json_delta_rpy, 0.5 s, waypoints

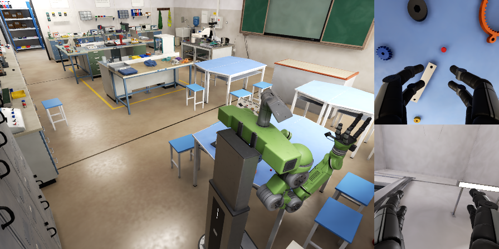R 325 -239 763, -8 -9 99, -99 -8 -9, 126, tips 18 -74 147, 18 74 147, -18 74 147, -18 -74 147. L 533 245 91, -1 0 -100, -51 86 1, 51, tips 18 34 146, 18 -33 147, -18 -33 147, -18 33 147. Base. Camera -676 -690 1233, 33 79 -51, 92 -39 0

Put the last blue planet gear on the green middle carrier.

{"right": {"position": {"x": 0.2, "y": -1.2, "z": -0.2}, "thumb": {"thumb_x": 0.0, "thumb_y": 0.1, "thumb_z": 0.0}, "index": {"index_x": 0.0, "index_y": -0.2, "index_z": 0.1}, "middle": {"middle_x": 0.0, "middle_y": -0.2, "middle_z": 0.1}, "ring": {"ring_x": 0.0, "ring_y": 0.2, "ring_z": 0.1}}, "left": {"position": {"x": 76.9, "y": -152.2, "z": -31.1}, "rotation": {"roll": -0.1, "pitch": -0.2, "yaw": -16.1}, "thumb": {"thumb_x": 0.0, "thumb_y": -0.7, "thumb_z": 0.2}, "index": {"index_x": 0.0, "index_y": -0.5, "index_z": -0.5}, "middle": {"middle_x": 0.0, "middle_y": -0.3, "middle_z": 0.0}, "ring": {"ring_x": 0.0, "ring_y": 0.0, "ring_z": -0.7}}}
